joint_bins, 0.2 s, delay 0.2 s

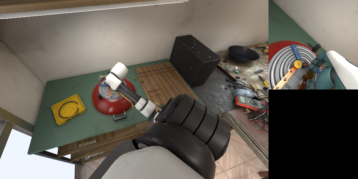R joints 8 24 106 6 -82 31, 471 -389 149, 0 0 -100, 89 -45 0, 28, tips 14 25 124, 24 69 125, 6 67 125, -10 40 63, -21 40 56. Torso joints 455. Base. Head -51 51. Camera 38 -64 732, 40 -49 -78, -78 -63 0

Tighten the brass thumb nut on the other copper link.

136 148 113 196 133 49 76 128 128 128 128 128 128 128 128 128 128 128 129 128 128 129 128 128 128 128 128 128
